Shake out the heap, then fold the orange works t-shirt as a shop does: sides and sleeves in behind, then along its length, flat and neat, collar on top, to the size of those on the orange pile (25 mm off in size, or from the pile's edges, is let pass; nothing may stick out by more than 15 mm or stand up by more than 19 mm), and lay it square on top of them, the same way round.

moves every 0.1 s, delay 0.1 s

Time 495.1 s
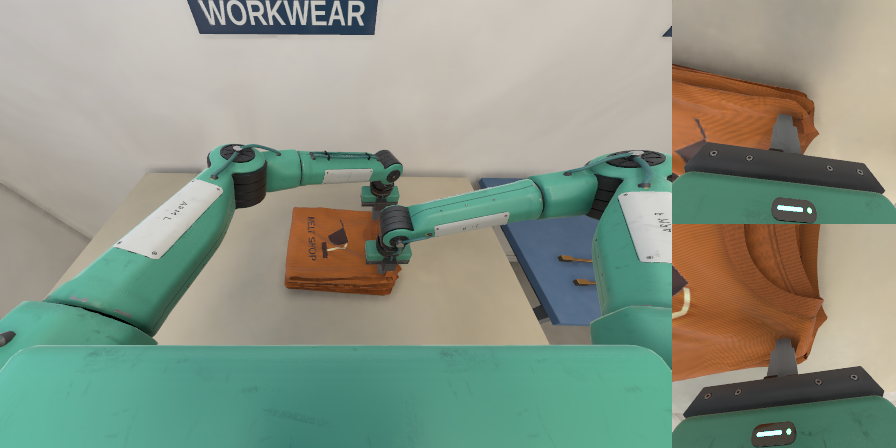C553 R530652323500600500600500502000e616563317 L529652372500600500600500502000e450571332 E500553

R506500499 L507499499
R506500499 L507499498
R506499499 L506499498
R505499499 L507499499
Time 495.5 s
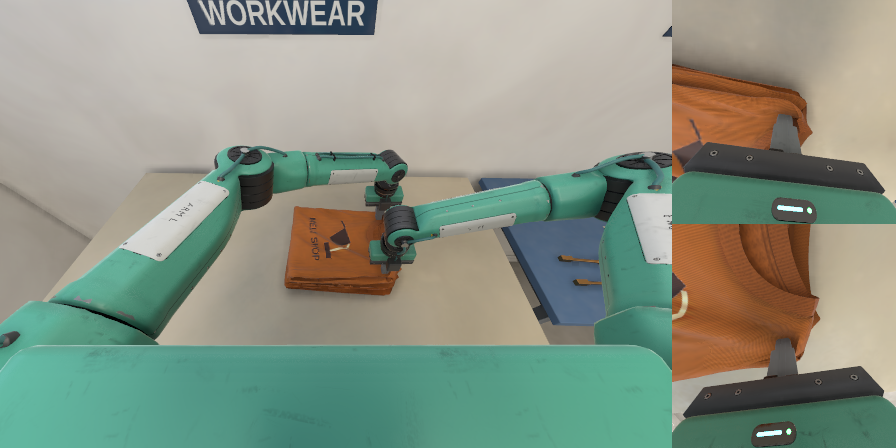C553 R532652323500600500600500502000e618563315 L532653372500600500600500502000e453571331 E500553

R505500499 L507499499
R504500499 L505499499
L502499499
hold
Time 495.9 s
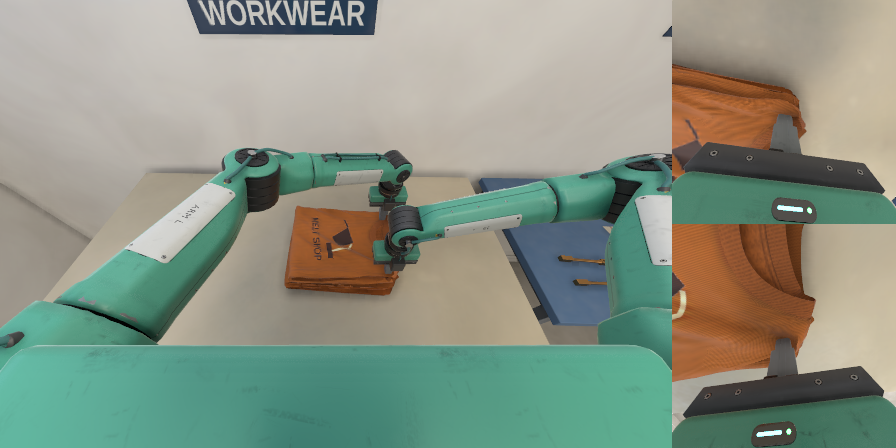C553 R534652323500600500600500502000e620563314 L535653372500600500600500502000e456572331 E500553

hold
hold
R500500499
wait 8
R500490499 L500490499
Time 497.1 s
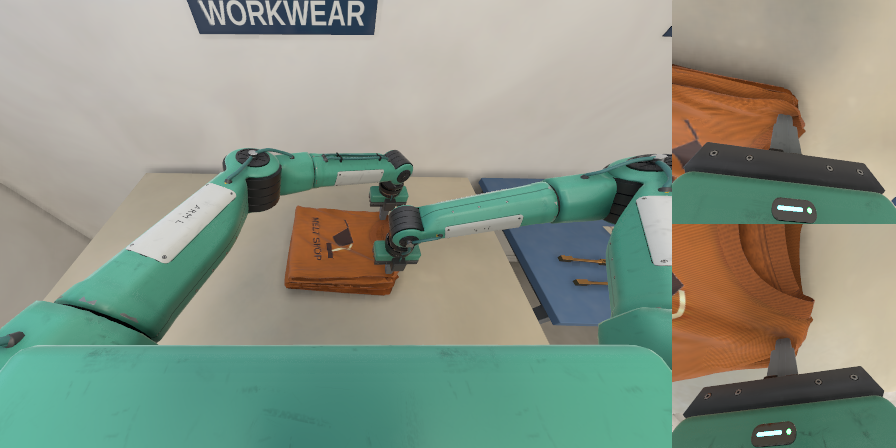C553 R535652323500600500600500502000e620563314 L536653372500600500600500502000e456572330 E500553

R499480500 L499479499e498487502
R495469500 L494468499e493480505
R488466498 L486464500e484479506
R478468499 L474467502e474480507
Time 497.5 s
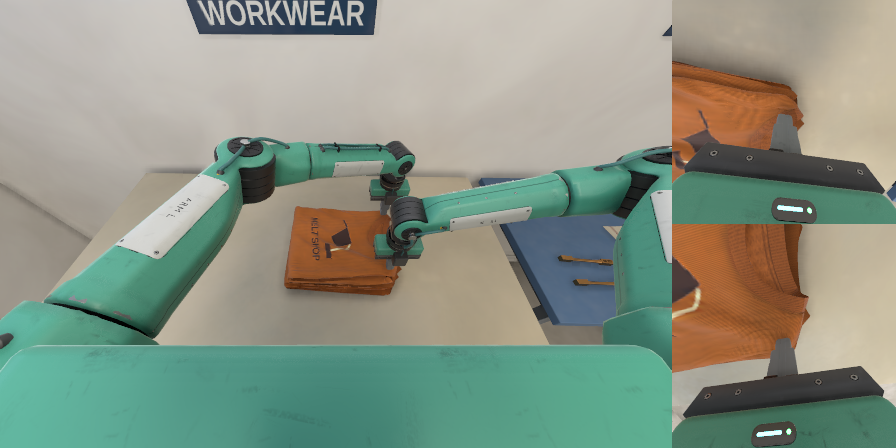C553 R534643323500600500600500502000e620559313 L534644372500600500600500502000e454567332 E500553

R469475499 L464475502
R462485500 L459485502
R459493499 L457493502
R457497499e459501523 L456496502
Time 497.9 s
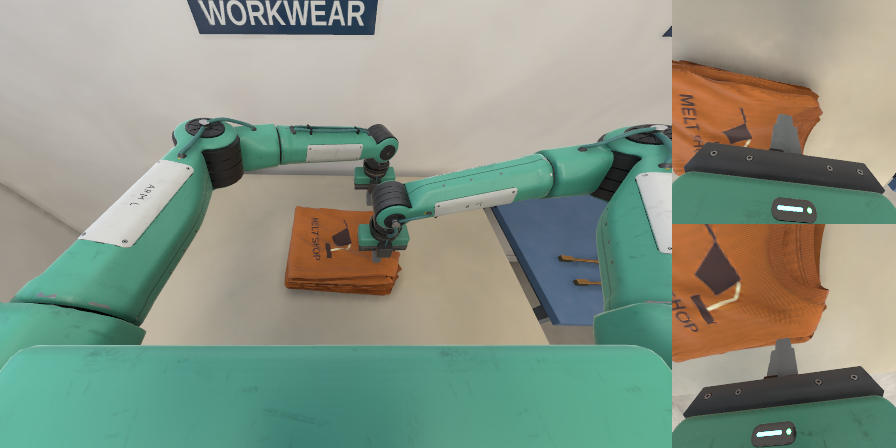C553 R521635323500600500600500502000e612554320 L520635374500600500600500502000e440560334 E500553

R456498499 L455497502
R455497499 L455498501
R456498499 L456499501e463497496
R456499499 L456498501e465494495
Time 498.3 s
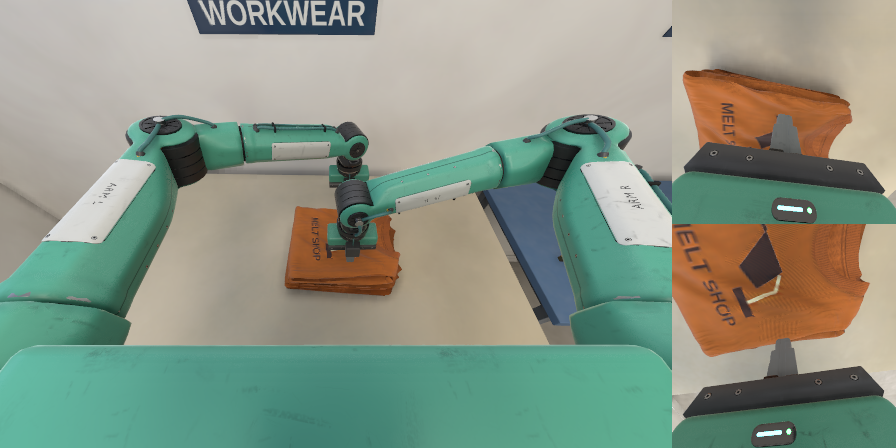C553 R503634323500600500600500502000e595555328 L502634374500600500600500502000e423559334 E500553

R456499499 L457498501
R456498499 L456498501
R457500499 L456500501
R457499499 L457499502
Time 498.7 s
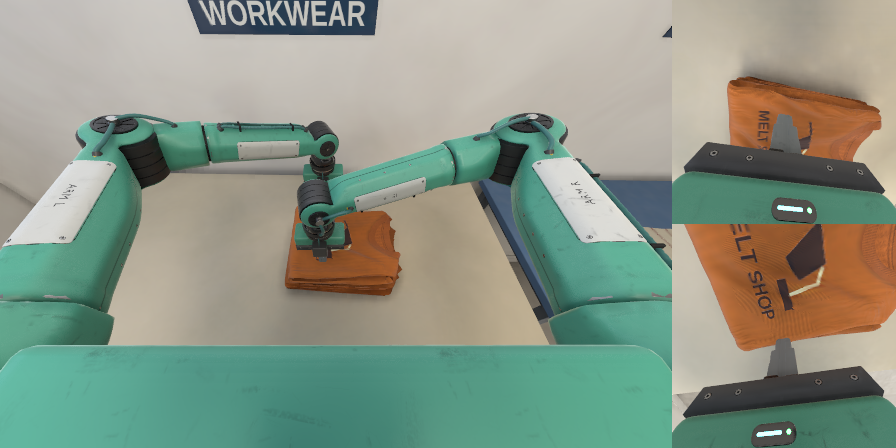C553 R485634323500600500600500502000e576557333 L484634375500600500600500502000e408557331 E500553

R458499499 L459499501e471497490
R466499499e467501501 L467499500
R478499499e477500500 L477498501e486499495
R490498499 L490498500
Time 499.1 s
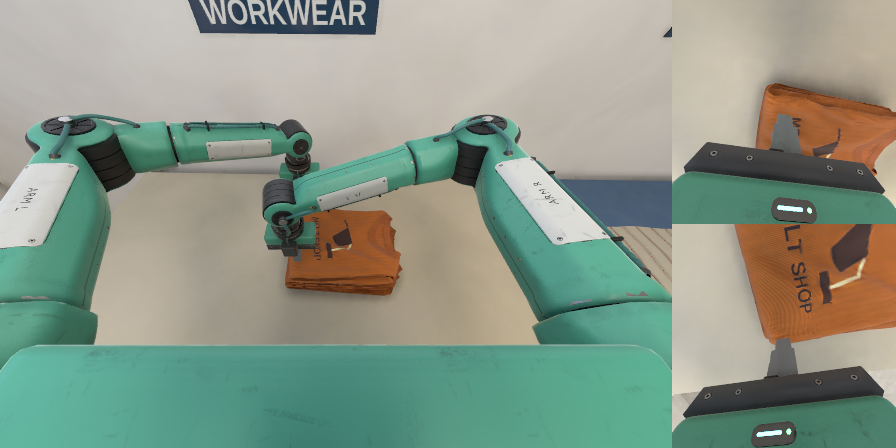C553 R470635323501600500600499502000e561560335 L469635376500600500600500502000e395556326 E500553

R498501499
hold
L501499499
hold
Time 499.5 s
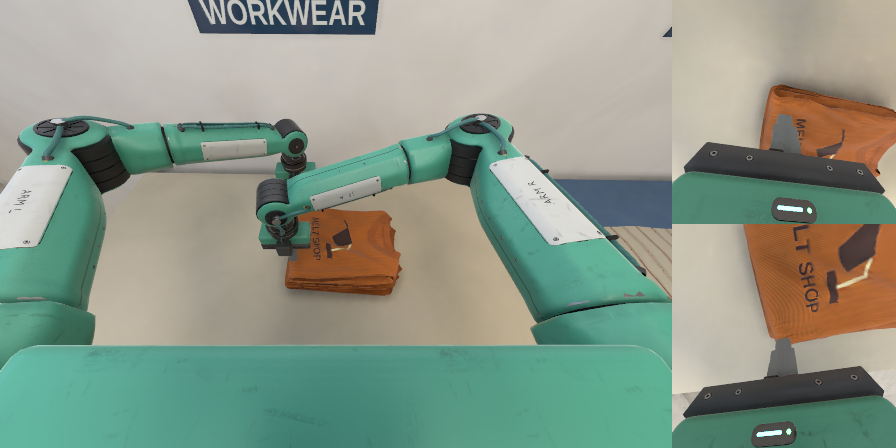C553 R468634323500600500600500502000e557558335 L467634376500600500600500502000e393555325 E500553

hold
R501499498
R502499498
hold
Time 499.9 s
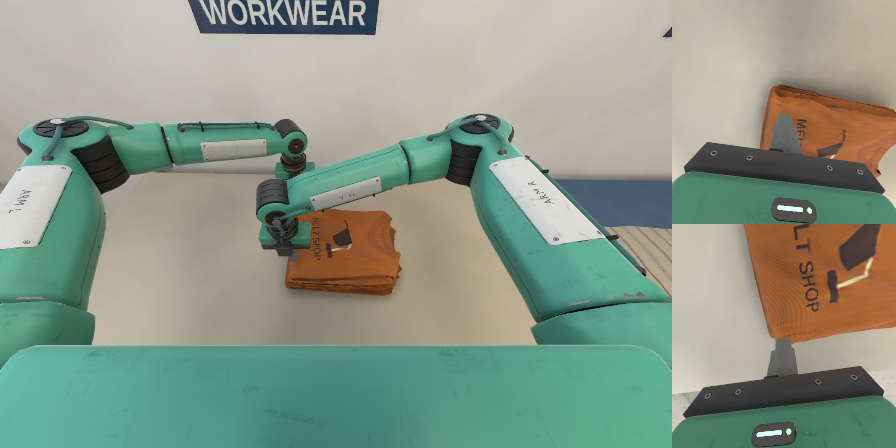C553 R468634323500600500600500502000e557558335 L467634376500600500600500502000e393555325 E500553

hold
hold
R503505498 L503505499
R505511497 L505511500
R508517496 L508517500
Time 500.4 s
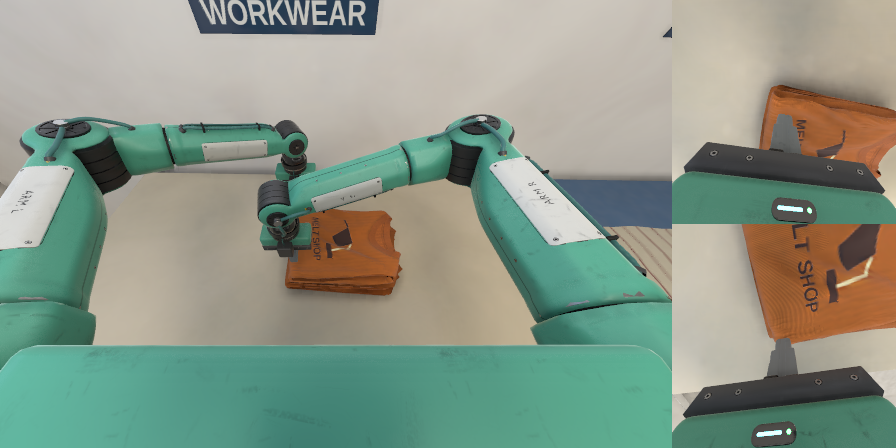C553 R469635323500600500600500502000e558558335 L467635376500600500600500502000e393556326 E500553

R509520496 L509519501
R508517496 L508517500
R506512497 L506512500
R503506498 L503505499
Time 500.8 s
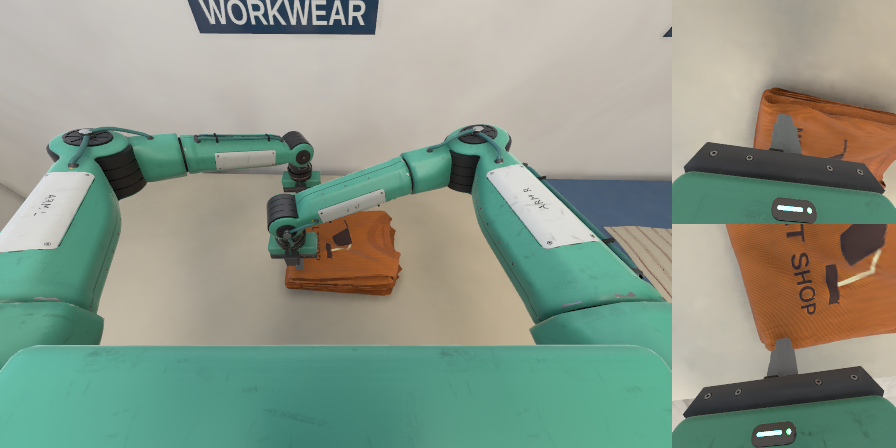C553 R471643321500600500600500502000e559563334 L470643377500600500600500502000e396560327 E500553

L501502499
R501499499
hold
R501499499
hold
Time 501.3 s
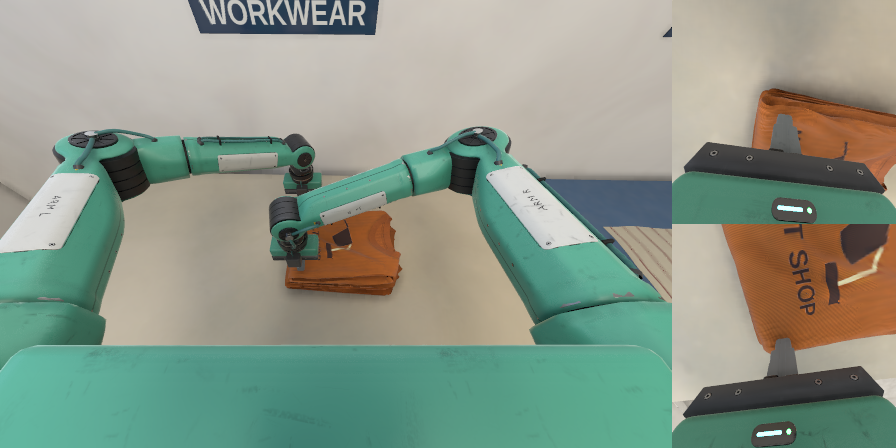C553 R472644321500600500600500502000e560564334 L471644377500600500600500502000e397561327 E500553

hold
L501499499
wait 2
R501501499 L501501499
R501504499 L501503499
R501507499 L501506499
R500508499 L501508499
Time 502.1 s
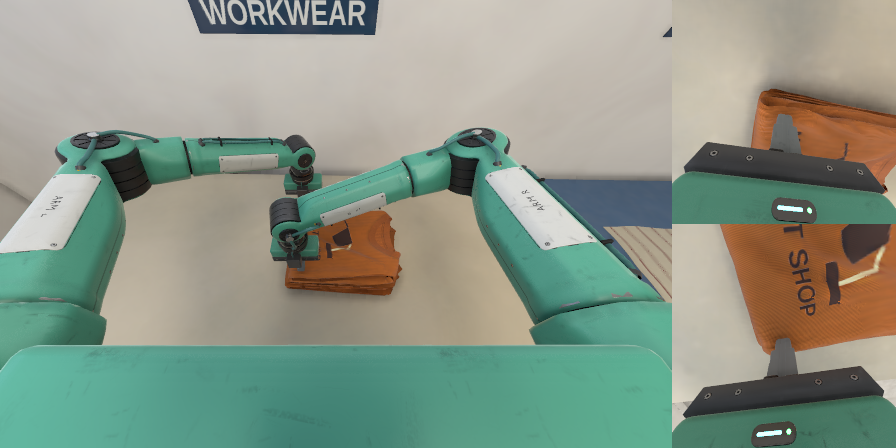C553 R472645321500600500600500502000e560564334 L471645377500600500600500502000e398562327 E500553

R500509499 L501509499
R501509499 L500508499
R501509499 L500508499e504504501
R500508499 L500509499e504503501
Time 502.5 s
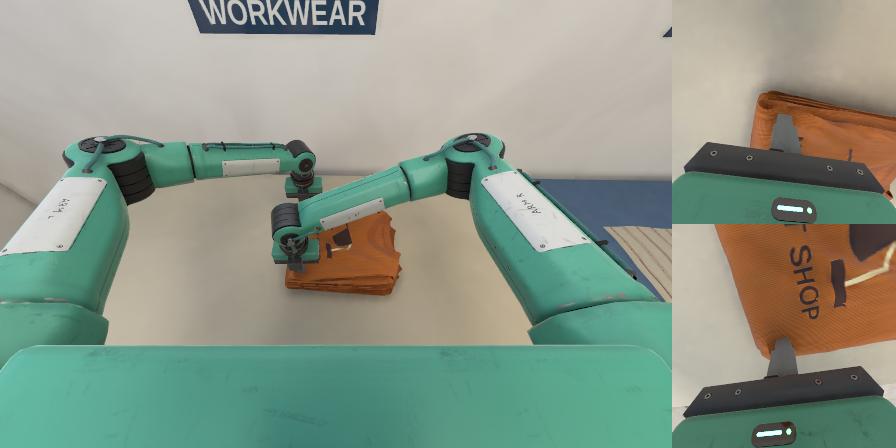C553 R472649321500600500600500502000e559566334 L471649377500600500600500502000e398564327 E500553

R498507499 L499507499
R496505499 L496506499
R493503499 L493503500
R491501498 L492501500
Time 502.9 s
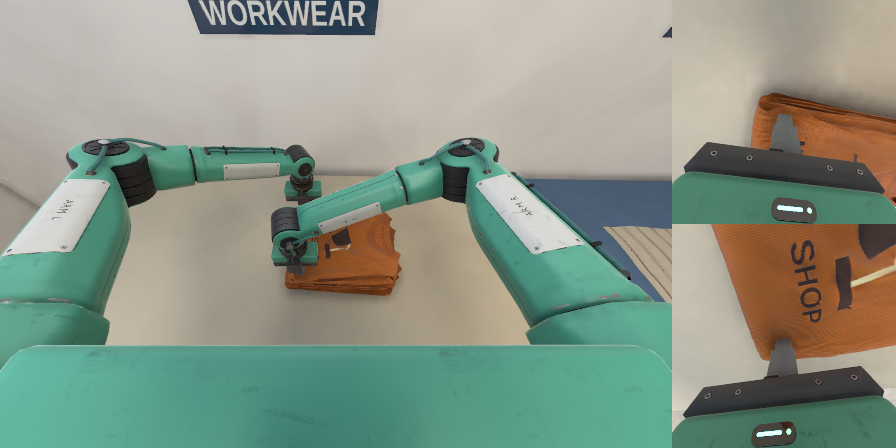C553 R470652321500600500600500502000e558569334 L470652377500600500600500502000e398565327 E500553

R490500498 L491500500
R491500499 L492500499
R493500499 L494499499
R495500499 L496499499
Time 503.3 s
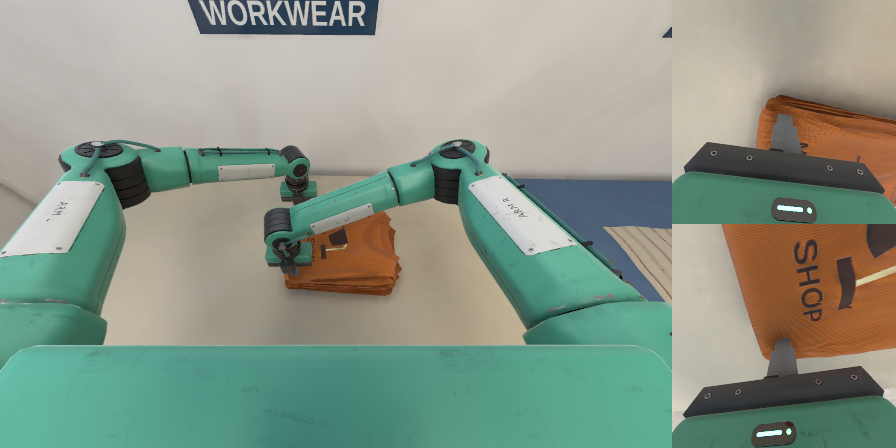C553 R467652321500600500600500502000e554569334 L466653377500600500600500502000e396566326 E500553

hold
hold
hold
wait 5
R500490499 L500489499
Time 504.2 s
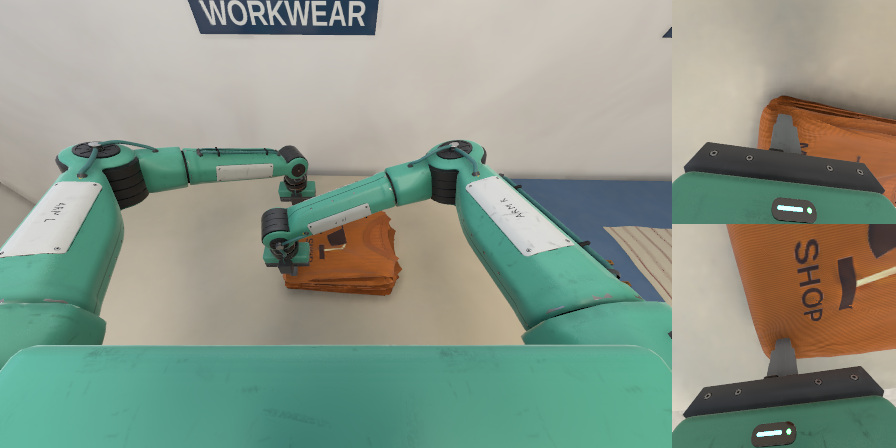C553 R466652321500600500600500502000e553570334 L465653377500600500600500502000e395566326 E500553

R501480499 L500478499
R503468499 L500467499
R506461497 L500461499e495480499
R514462496 L502461499e498480500
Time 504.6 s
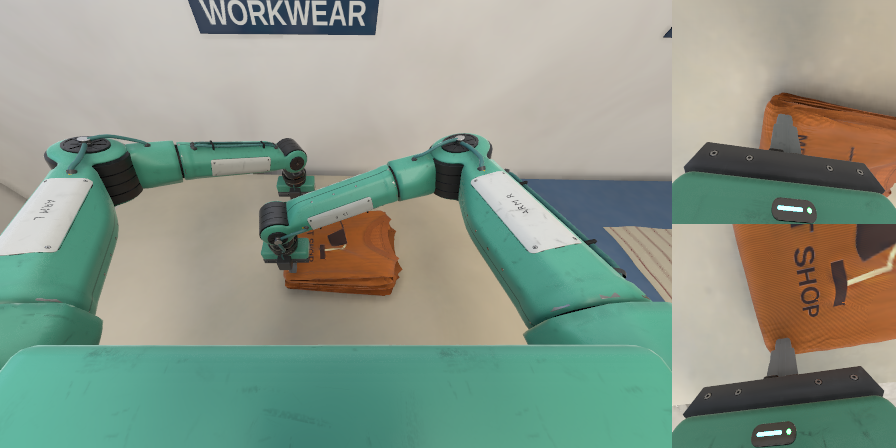C553 R466645321500600500600500502000e554565334 L465645377500600500600500502000e393562325 E500553

R523467494 L505466499e501484501
R533475492 L509475500e506490504
R539482490 L513482501e510494505
R541486490e522493497 L515486501e513495506
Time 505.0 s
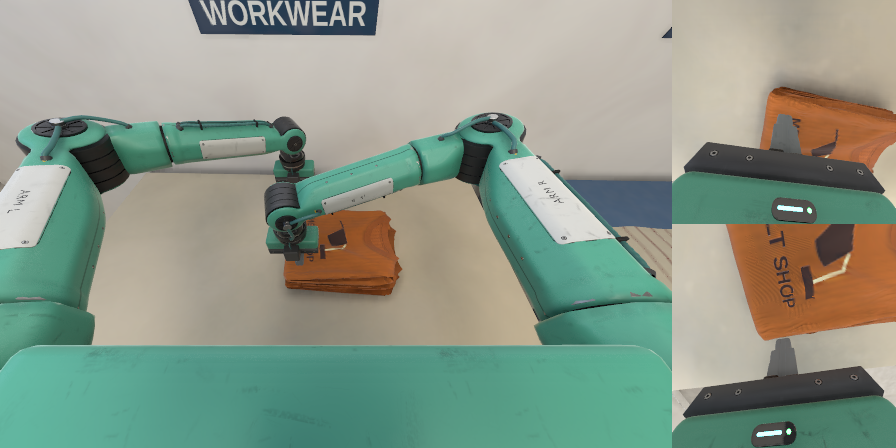C553 R474632319500600500600500502000e564557335 L467632378500600500600500502000e393555326 E500553

R541488489 L516488501
R542489488 L515489501
R542488489 L515488501
R542490488 L515489501
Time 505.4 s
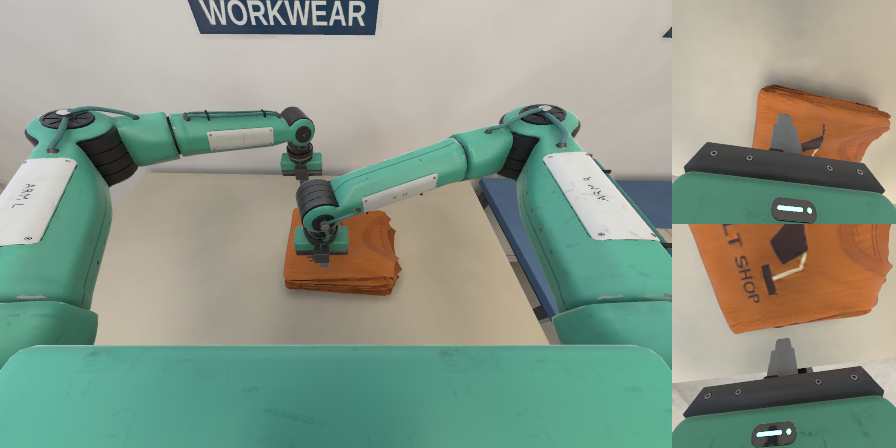C553 R491627315500600500600500501000e580553333 L473627379500600500600500502000e397552327 E500553

R541490488e541490486 L515489501
R541490489e541489484 L515489501e515495505
R540490489 L514490501
R532491491 L512490501
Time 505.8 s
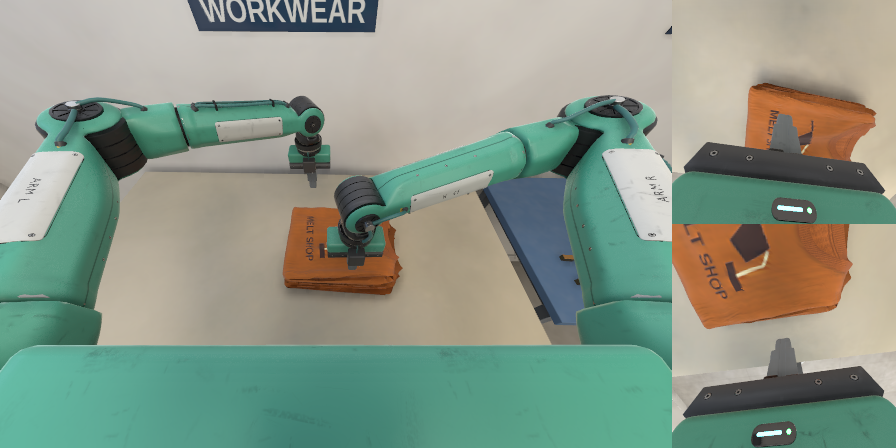C553 R508621311499600500600501502000e597548327 L478621379500600500600500502000e402550329 E500553

R522495493 L508496499
R510497497 L503497500
R503499498
L499499499
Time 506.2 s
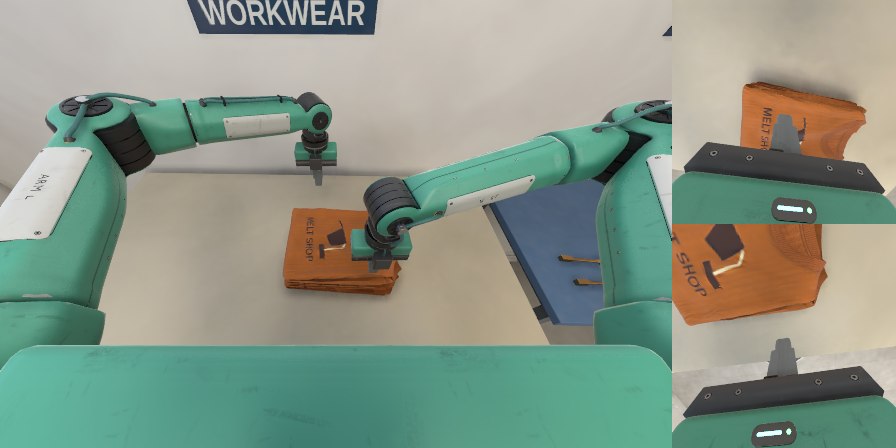C553 R518620308500600500600500502000e607547322 L482620380500600500600500502000e405549330 E500553

hold
hold
hold
L499499499
hold
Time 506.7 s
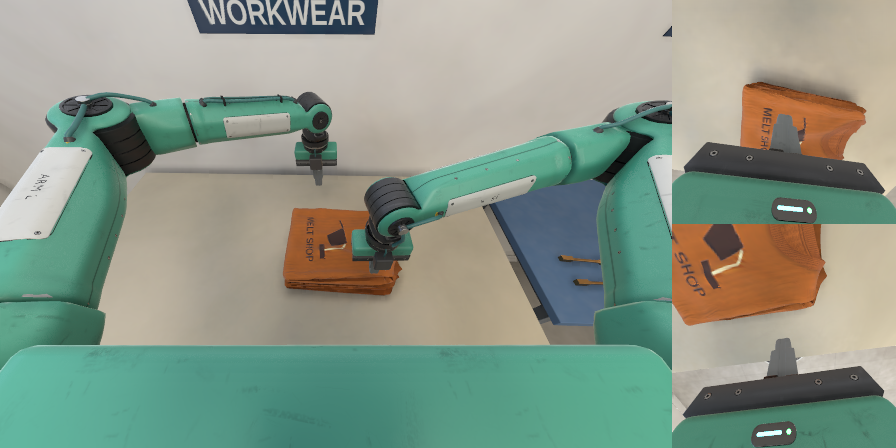C553 R518620308500600500600500502000e608547322 L482620380500600500600500502000e405549330 E500553

hold
hold
R500502502 L507502497
R500506506 L516505495
R501511510 L527509493
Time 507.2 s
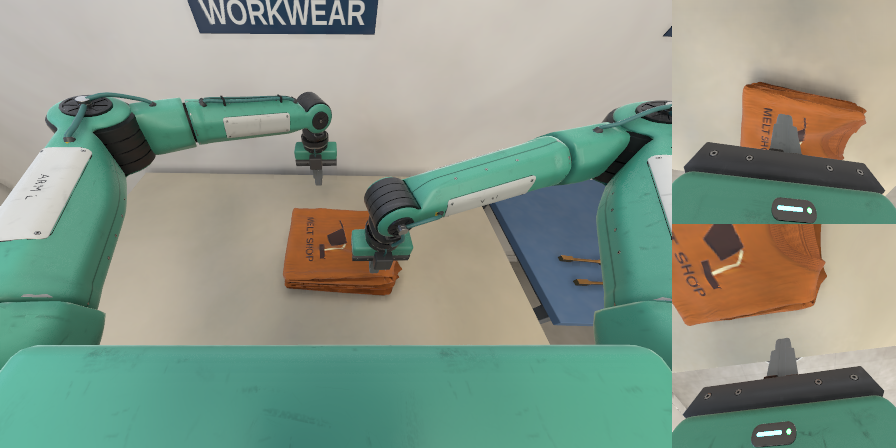C553 R518620309500600500600500502000e608547322 L483620380500600500600500502000e406549330 E500553

R501513513 L533511493
R501514514 L536512492
R501515513 L535513492e532509506
R501516513 L535514492e532508505
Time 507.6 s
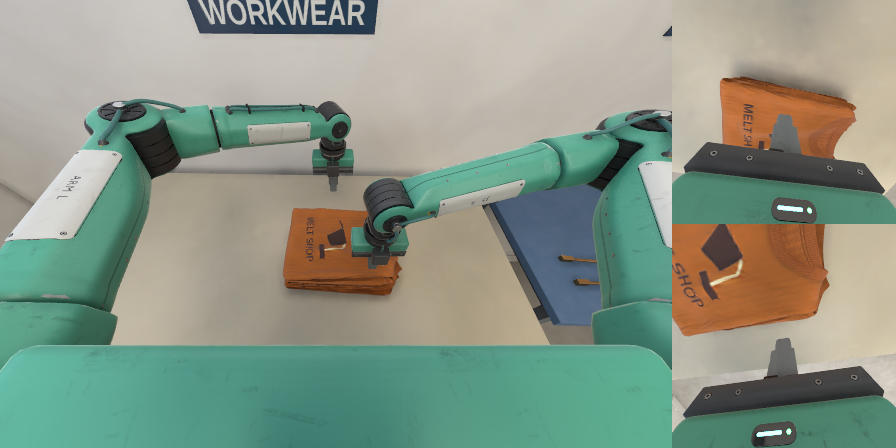C553 R518625314500600500600500502000e608551322 L495625378500600500600500502000e415553333 E500553

R500517513 L533516492
R500520512 L531519492
R500523511 L528524492
R500525510 L523527493
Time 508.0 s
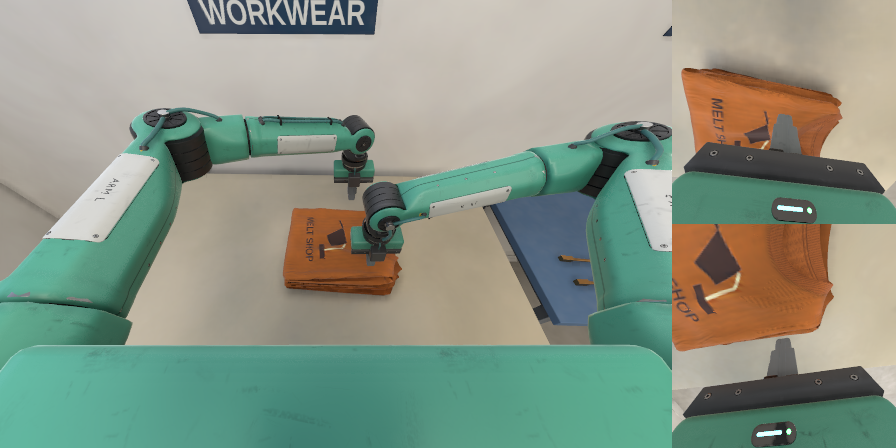C553 R519633320500600500600500502000e608555322 L509632375500600500600500502000e428557334 E500553

R499525508e496511502 L519529494
R499521505e496508502 L512525496
R499514503e497507501 L505519497
R500507500e499505500 L501509499
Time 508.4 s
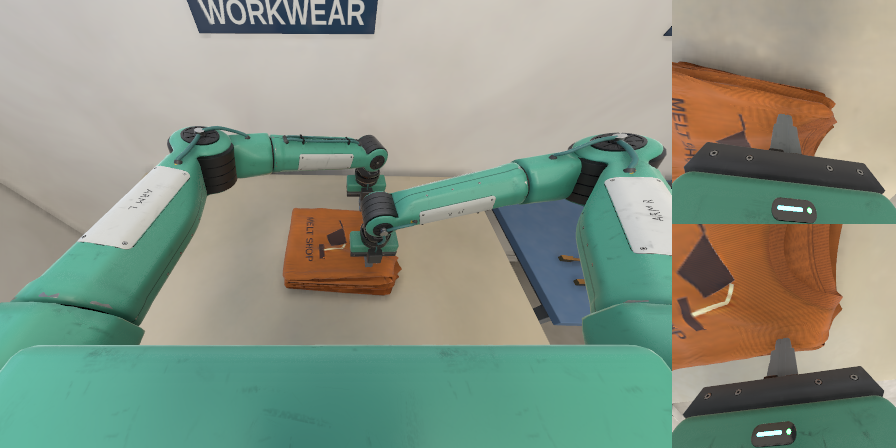C553 R519643323500600500600500502000e607560322 L518643373499600500600501502000e437564334 E500553

Re499502500
hold
hold
hold
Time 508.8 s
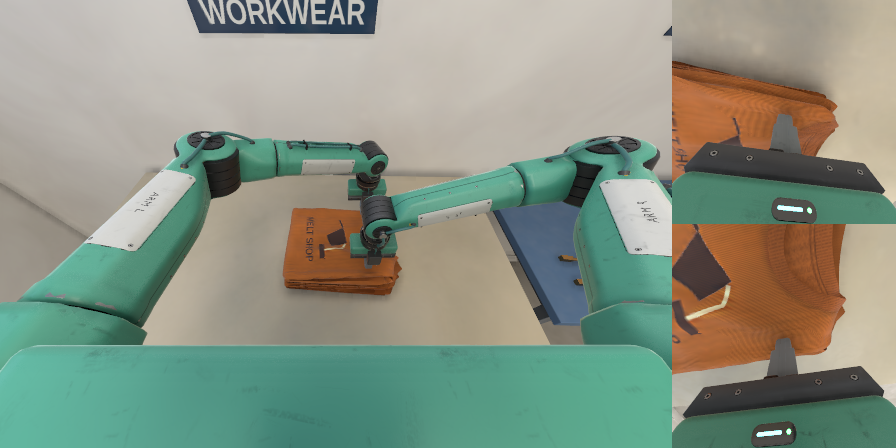C553 R519645324500600500600500502000e607561322 L518646373500600500600500502000e438566334 E500553

hold
R498499499 L498499499
R498498500
hold
R499499499
hold
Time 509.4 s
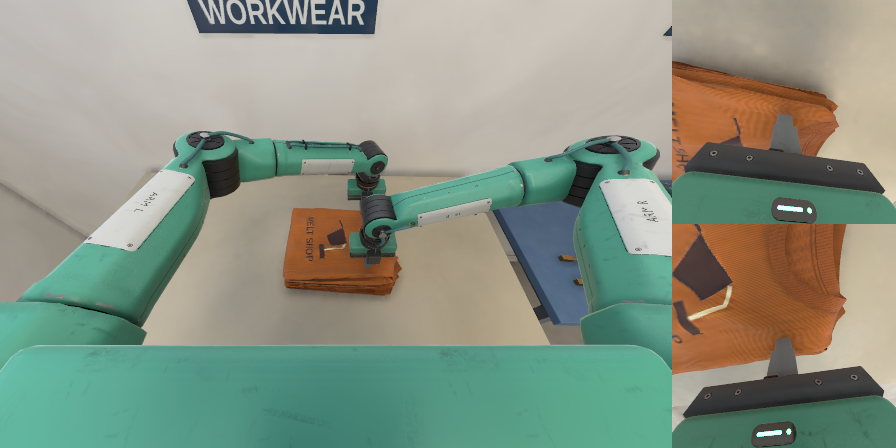C553 R519645324500600500600500502000e606561323 L518646373500600500600500502000e437566334 E500553

hold
R499501499 L499500499
R499503499 L499502499
R499505499 L499505499
R499506499 L499507499
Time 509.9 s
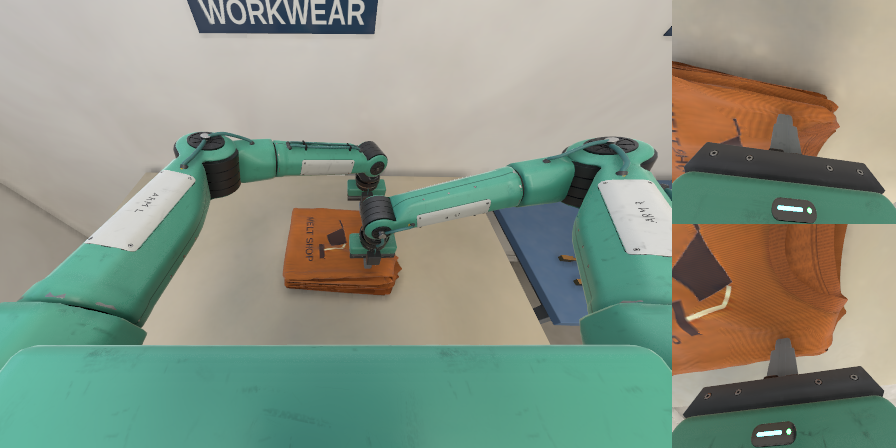C553 R519646324500600500600500502000e606561323 L518647373500600500600500502000e437566334 E500553

R499507499 L499507499e503503499
R499507499 L499507499
R499507499 L500507499
R499507498 L500507499
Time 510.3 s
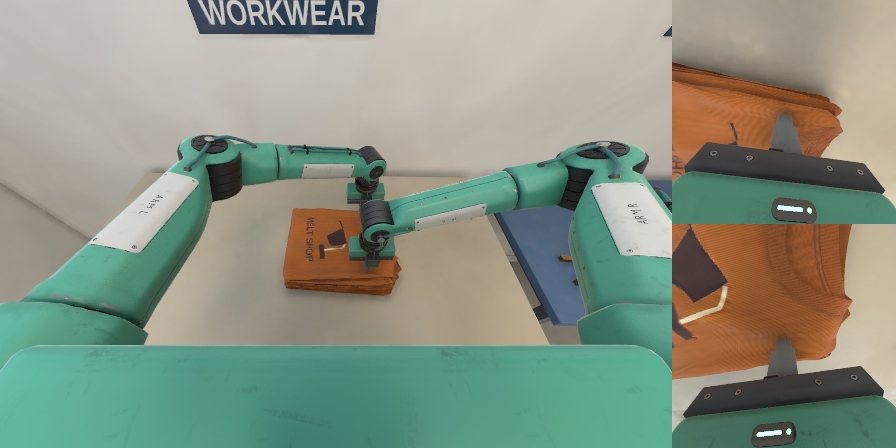C553 R519649324500600500600500502000e606563323 L518650373500600500600500502000e438567334 E500553

R499506497 L499504500
R500505495 L499502501
R500503493 L499500502
R500501491 L499500502
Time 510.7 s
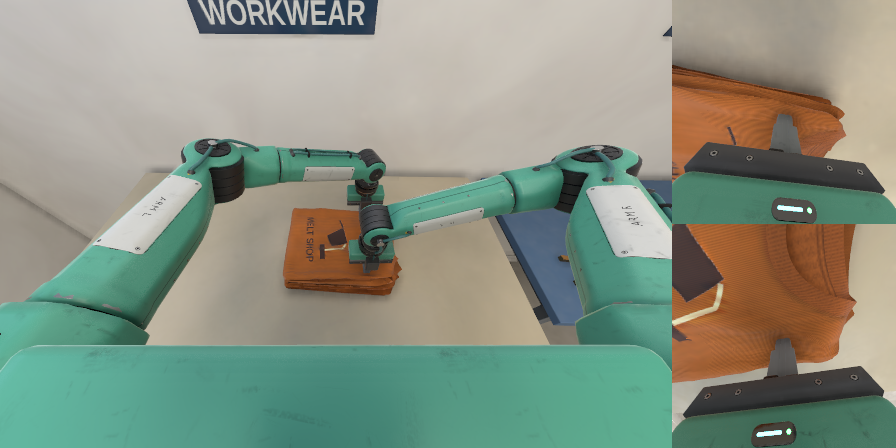C553 R519652323500600500600500502000e605565323 L518652373500600500600500502000e439569333 E500553

R499500492 L499499502
R499500494 L499499501
hold
L499499500
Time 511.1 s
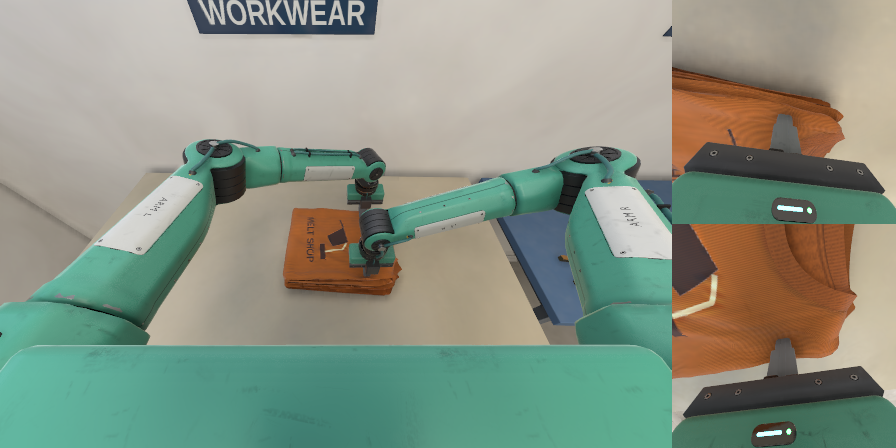C553 R519652320500600500600500502000e605566323 L518652374500600500600500502000e439569333 E500553

hold
hold
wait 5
R500499496 L499499500
R500499494 L499499501
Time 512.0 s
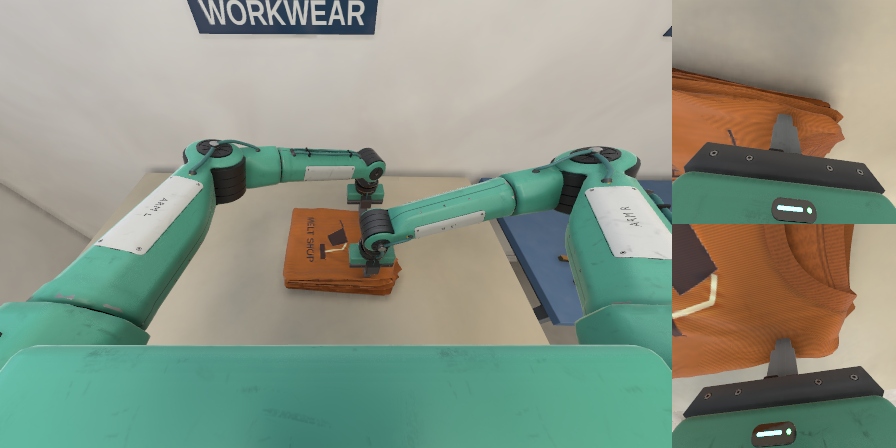C553 R519652320500600500600500502000e605566323 L518652375500600500600500502000e439569333 E500553

R499498494 L499497501
R499496495 L499494500
R499492496 L499492500
R499491497 L499491499
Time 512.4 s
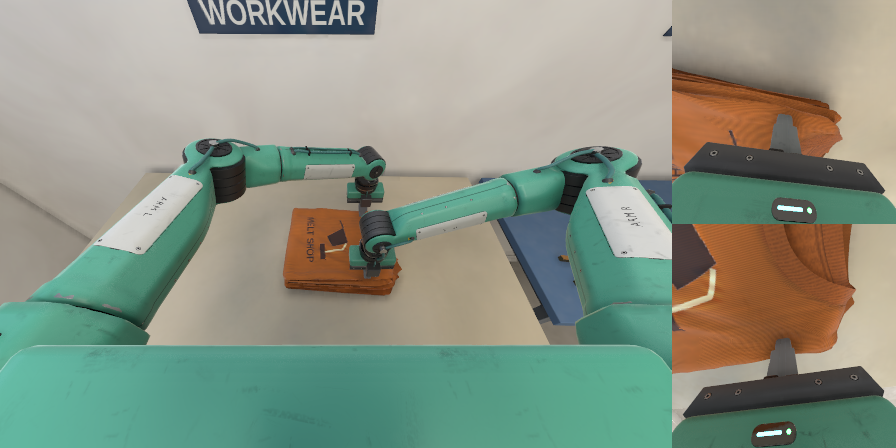C553 R519651318500600500600500502000e606565323 L518651375500600500600500502000e439569333 E500553

R499492499 L499492499
R499495499 L499494499
R499497499
hold
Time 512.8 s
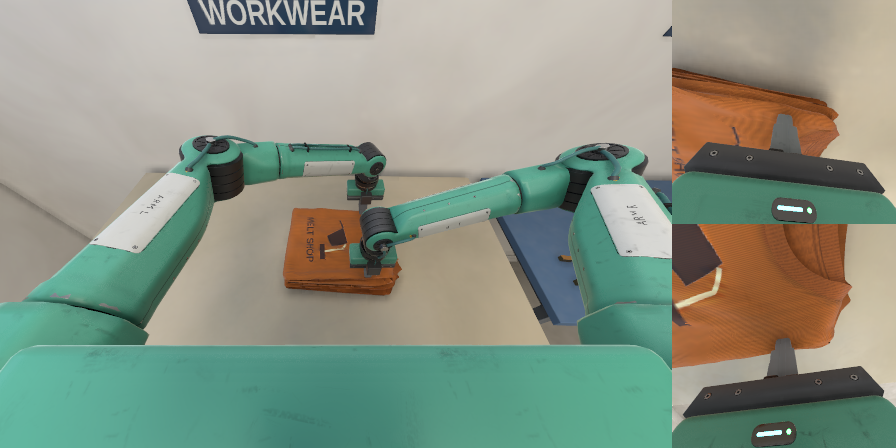C553 R519648318500600500600500502000e606564323 L518649375500600500600500502000e439567334 E500553

hold
hold
R500489499500500500510 L499488499500500500510
R501478499500500500518 L497477498500500500518e498487502
R505466499 L493465498e490480502
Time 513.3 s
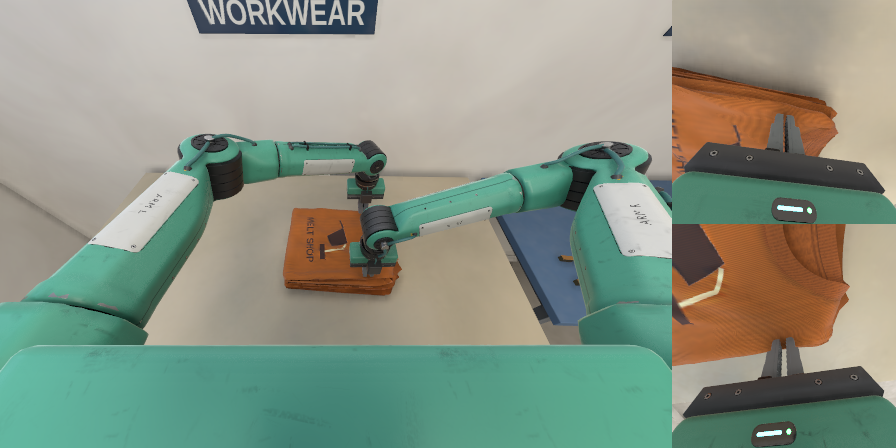C553 R519646318500600500600500502017e606563322 L518646375500600500600500502014e438567333 E500553

R509461498500500500512 L487460496500500500512e484478502
R519462497 L478461494e475477501
R528467496500500499511 L469467490500500500511
R534472495 L463472489
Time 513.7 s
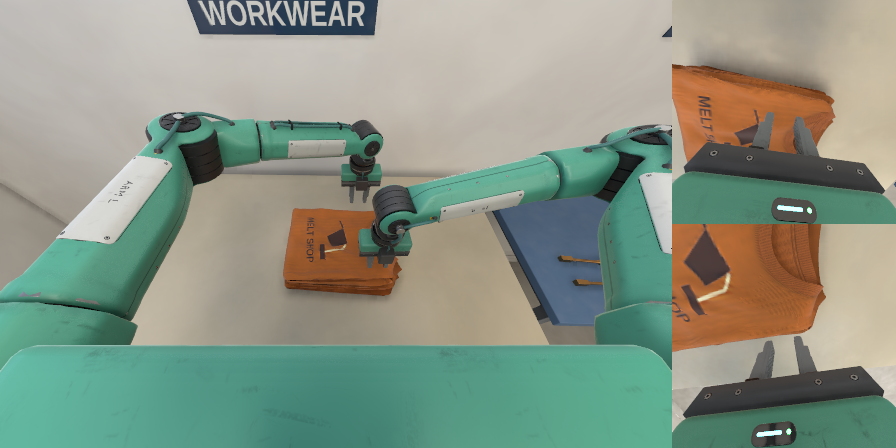C553 R525631318500600500600500502040e613554319 L511632374500600500600500502040e431558334 E500553

R534476495500500500510 L461475488500500500510
R534479496 L459479487
R534481497500500500512 L458481486499500500512e460486491
R532485497 L457485486
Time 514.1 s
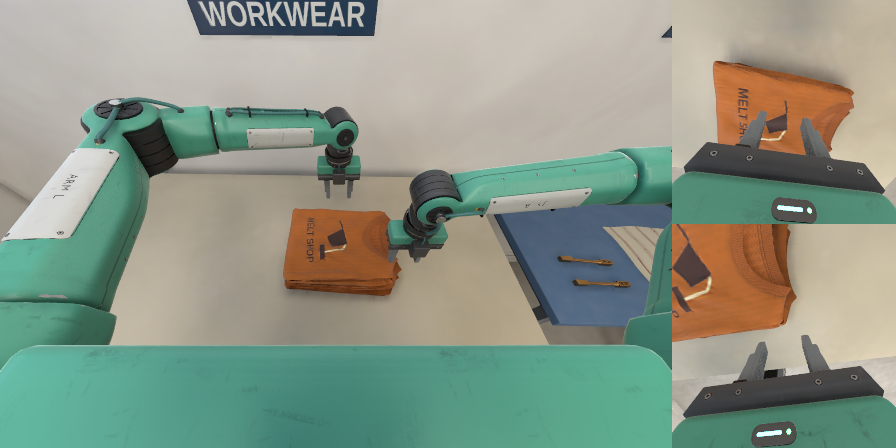C553 R540622316499600500600501502061e628548307 L495622369500600501600500502061e413551332 E500553

R530487498500500499509 L456487486500500500509
R528489499 L455489484
R527490499500500499509e520496472 L455490484499500500509
R525492499e519497473 L456492483
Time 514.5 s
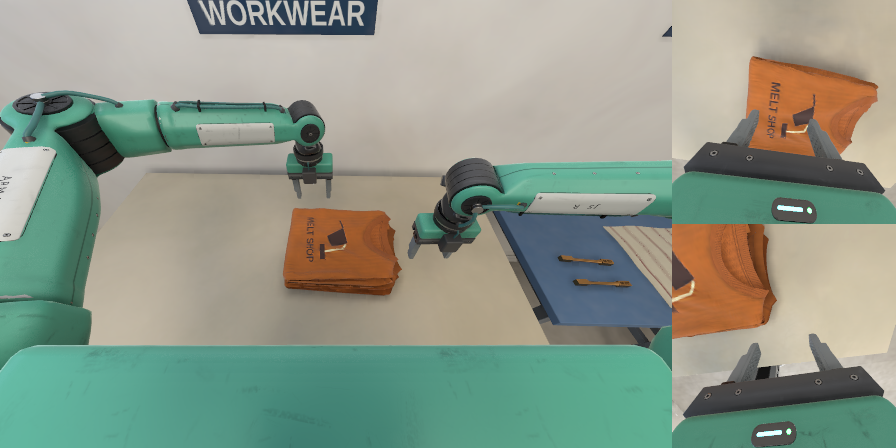C553 R552616316500600500600500502081e640547294 L477616363500600501600500502081e395546327 E500553

R525493499500500500508e515500474 L456493483500500501508
R524494499 L456494483500500501500
R524494500500500500508 L456494483500500500508
R524495500 L455496483e463498472
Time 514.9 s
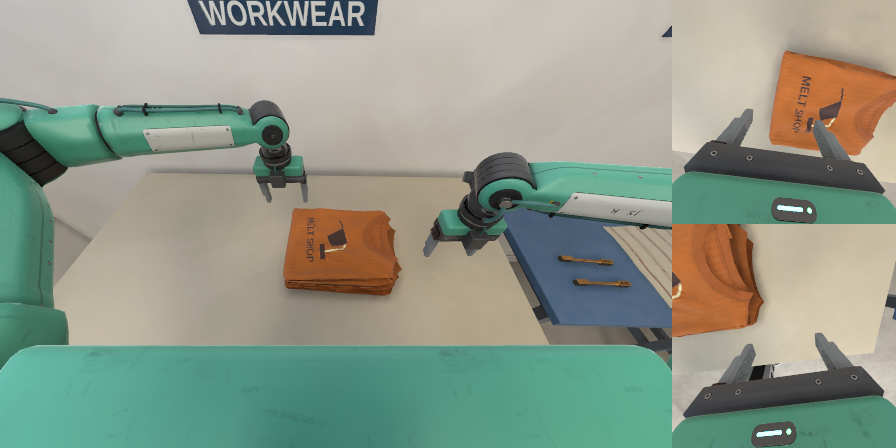C553 R563614316499600500600501502097e647546282 L460614356500600500600500502097e379545318 E500553

R523496500500500499503 L456496484500500500503
R518497500 L466497486
R512498500 L476498490
R506499500 L487499495
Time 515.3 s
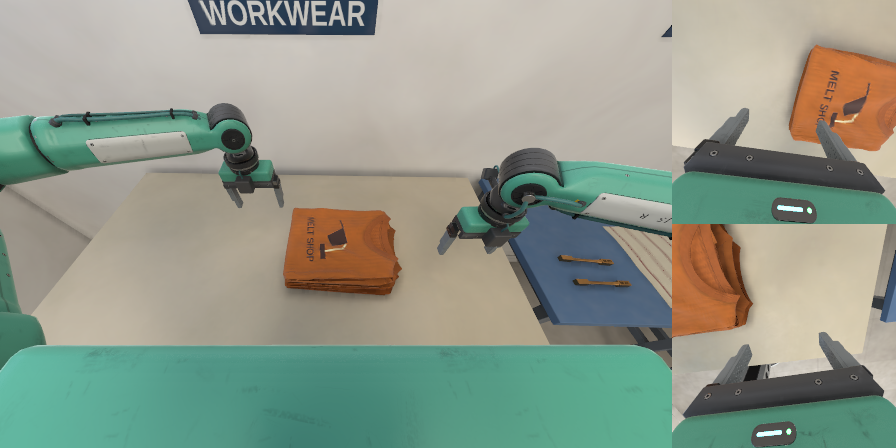C553 R572612317500600500600500502100e652548272 L444612351501600501600499502100e365544306 E500553

hold
hold
R500499499
hold
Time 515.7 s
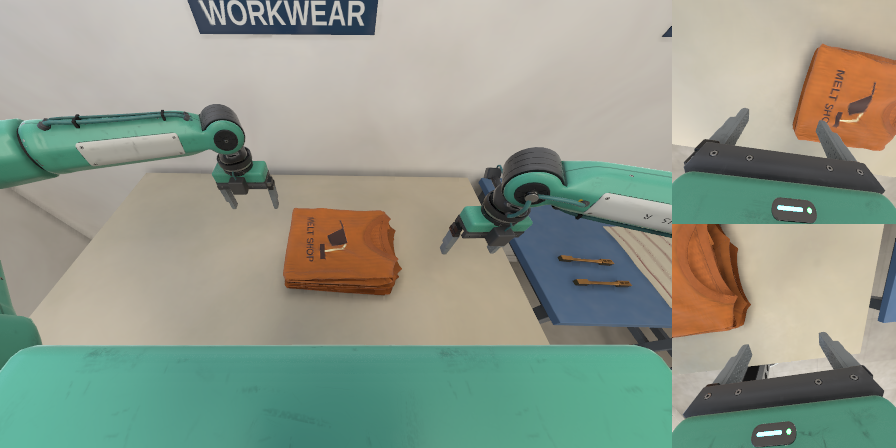C553 R573612317500600500600500502100e652548271 L442612350500600500600500502100e362545304 E500553

hold
hold
L501500499
hold
hold
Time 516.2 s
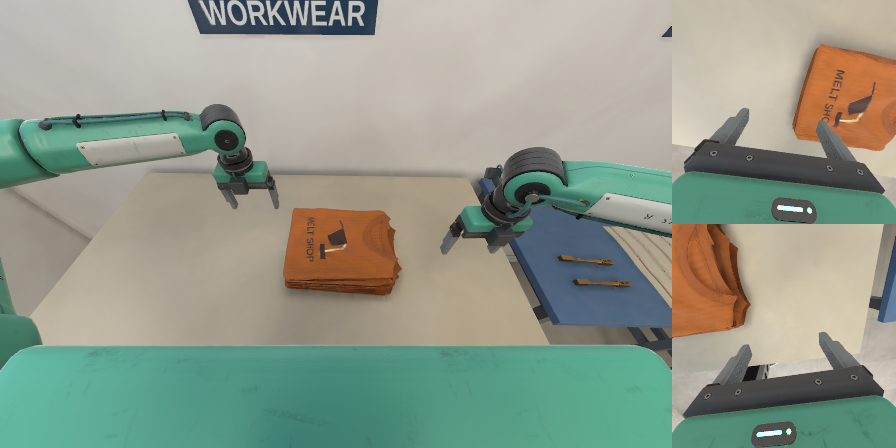C553 R573612317500600500600500502100e652548271 L442613350500600500600500502100e362545304 E500553

hold
hold
hold
hold
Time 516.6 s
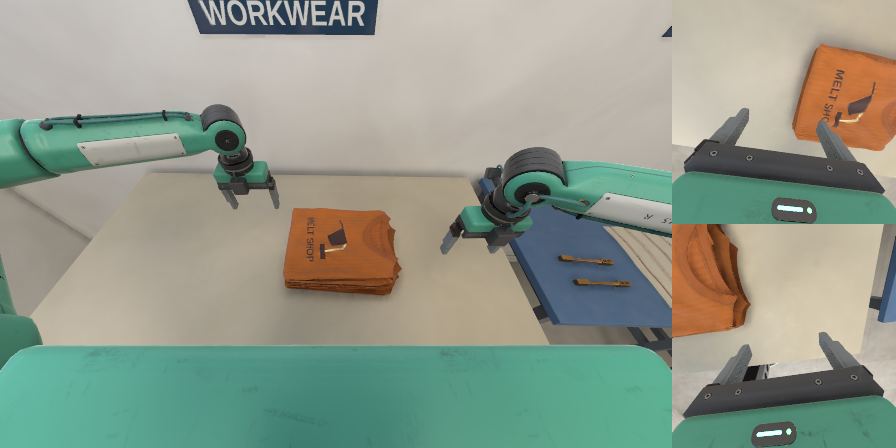C553 R573612317500600500600500502100e652548271 L442613350500600500600500502100e362545304 E500553

hold
hold
hold
hold
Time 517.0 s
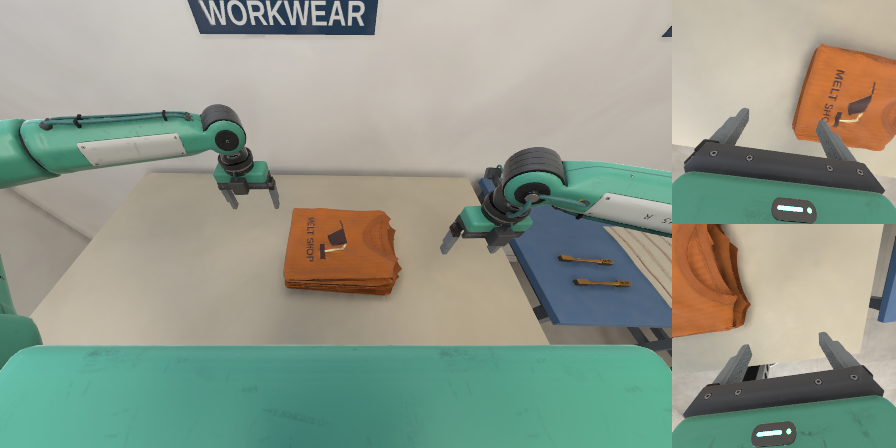C553 R573612317500600500600500502100e652548271 L442613350500600500600500502100e362545304 E500553

done
